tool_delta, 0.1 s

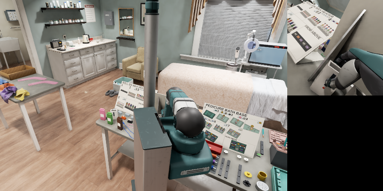R 173 880 1257, -8 88 47, 13 -45 88, 38, tips 15 21 125, 21 73 125, 4 74 125. Base. Camera 958, 1 46 89, 100 -1 0

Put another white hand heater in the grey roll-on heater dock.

R500500500500500500483t501517496i499489498m500497499 B500500500
